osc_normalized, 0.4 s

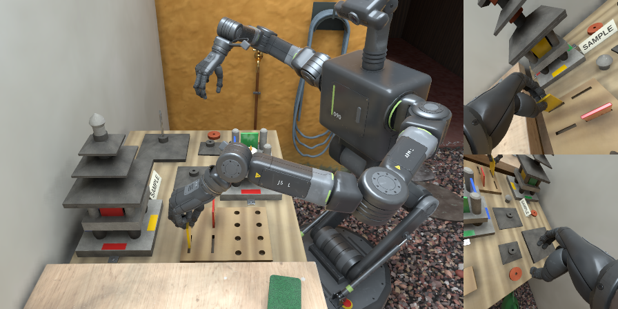R 414 -349 196, 0 0 -100, 97 24 0, 51, tips 15 13 124, 24 79 125, 6 80 125, -10 40 66, -22 39 59. L 682 108 87, 5 -1 -100, -90 44 -5, 1, tips 15 -39 124, 23 -55 125, 6 -54 125, -10 -41 61, -21 -40 55. Base. Camera 857 695 700, -37 -74 -56, -89 45 0

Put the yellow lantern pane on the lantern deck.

[0.000, 0.000, 0.000, 0.000, 0.000, 0.000, -0.07, 0.000, 0.000, 0.000, 0.000, 0.000, 0.000, 0.000, 0.000, 0.000, 0.000, 0.000, 0.000, 0.000, 0.000, 0.000, -0.304, -0.151, 0.353, 0.000, 0.000, 0.000, 1.00, 0.000, 0.000, 0.000, 0.000, 0.000, 0.000, 0.000, 0.000, 0.000, 0.001, -0.003, -0.017, -0.003, -0.006, -0.014, 0.000, 0.000, 0.000]
